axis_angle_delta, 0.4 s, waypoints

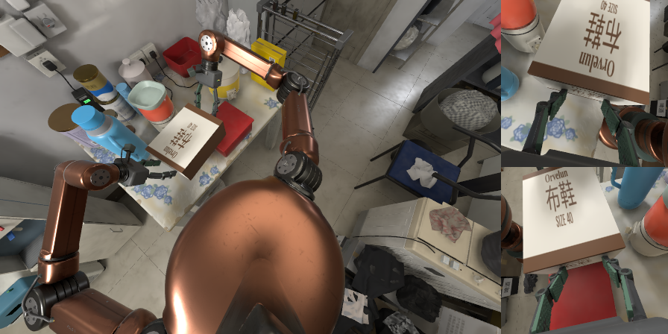R 574 -338 234, -6 49 -87, 99 12 0, 80. L 521 -16 207, 5 -48 -87, -99 -11 1, 80. Camera 76 -44 874, 22 -28 -93, -79 -62 0

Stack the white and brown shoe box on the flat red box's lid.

right position: -4.9 -17.0 -0.5; rotation: 0.06 0.00 -1.00 14.3; gripper: 8.0
left position: 3.2 -17.9 -0.4; rotation: -0.07 -0.04 -1.00 14.4
